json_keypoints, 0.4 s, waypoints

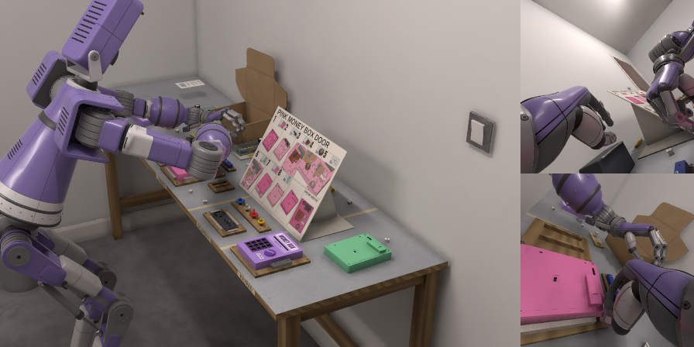R 539 58 41, 8 13 -99, 54 83 16, 0, tips 17 39 106, 19 52 108, 6 44 70, -10 41 62. L 649 124 117, 37 -80 -47, -19 43 -88, 11, tips 15 -34 125, 21 -60 125, 1 -61 127, -13 -60 122. Base. Camera -345 -2072 1122, 40 81 -44, 90 -45 0
{"right": {"points": [529.2, 42.5, 159.5, 533.6, 50.2, 39.4, 544.3, 66.8, 42.5], "thumb": [17.4, 39.1, 106.3], "index": [19.0, 51.9, 108.3], "middle": [6.4, 43.6, 69.7], "ring": [-9.8, 41.1, 61.5]}, "left": {"points": [603.8, 219.6, 173.9, 645.6, 130.4, 103.5, 651.8, 116.9, 131.3], "thumb": [14.9, -34.2, 124.6], "index": [20.8, -59.9, 125.0], "middle": [1.1, -61.4, 126.6], "ring": [-12.5, -60.1, 121.7]}, "base": [0.0, 0.0, 0.000]}

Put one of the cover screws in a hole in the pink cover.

{"right": {"points": [528.8, 44.4, 162.6, 533.2, 52.1, 42.6, 543.9, 68.7, 45.7], "thumb": [17.1, 41.0, 104.8], "index": [19.2, 49.5, 106.8], "middle": [6.3, 43.6, 69.6], "ring": [-9.8, 41.3, 62.2]}, "left": {"points": [603.6, 224.7, 172.6, 644.8, 135.8, 101.6, 651.1, 122.0, 129.6], "thumb": [15.0, -34.2, 124.7], "middle": [0.9, -61.2, 126.6], "ring": [-12.4, -60.0, 121.7]}}
